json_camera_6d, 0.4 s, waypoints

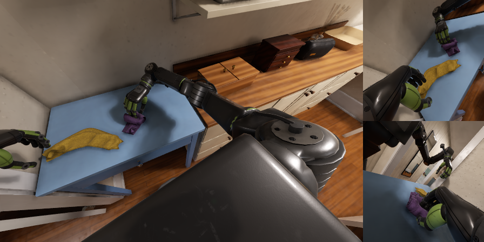R -217 -35 598, -24 84 49, -42 36 -83, 23, tips 15 26 124, 21 64 126, 4 64 126, -13 63 122, -28 69 109. L -428 98 359, -1 55 84, -1 84 -55, 41, tips 15 -19 124, 21 -75 125, 4 -74 125, -13 -75 122, -28 -77 109. Base. Camera 640, 0 -54 -84
{"right": {"position": [-0.217, -0.035, 0.598], "rotation": [0.874, 0.407, -0.264, -0.420, 0.361, -0.833], "gripper": 0.023, "thumb": [0.015, 0.026, 0.124], "index": [0.021, 0.064, 0.126], "middle": [0.004, 0.064, 0.126], "ring": [-0.013, 0.063, 0.122], "little": [-0.028, 0.069, 0.109]}, "left": {"position": [-0.428, 0.098, 0.359], "rotation": [1.000, 0.013, 0.000, -0.011, 0.837, -0.547], "gripper": 0.041, "thumb": [0.015, -0.019, 0.124], "index": [0.021, -0.075, 0.125], "middle": [0.004, -0.074, 0.125], "ring": [-0.013, -0.075, 0.122], "little": [-0.028, -0.077, 0.109]}, "base": [0.000, 0.000, 0.000]}

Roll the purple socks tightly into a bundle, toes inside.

{"right": {"position": [-0.217, -0.031, 0.600], "rotation": [0.874, 0.407, -0.264, -0.420, 0.361, -0.833], "gripper": 0.000, "thumb": [0.015, 0.033, 0.124], "index": [0.021, 0.054, 0.125], "middle": [0.004, 0.055, 0.125], "ring": [-0.013, 0.054, 0.122], "little": [-0.028, 0.060, 0.109]}, "left": {"position": [-0.427, 0.098, 0.359], "rotation": [1.000, 0.014, 0.000, -0.011, 0.837, -0.547], "gripper": 0.041, "thumb": [0.015, -0.018, 0.124], "index": [0.021, -0.075, 0.125], "middle": [0.005, -0.074, 0.125], "ring": [-0.013, -0.075, 0.122], "little": [-0.028, -0.078, 0.110]}, "base": [0.001, 0.000, 0.001]}
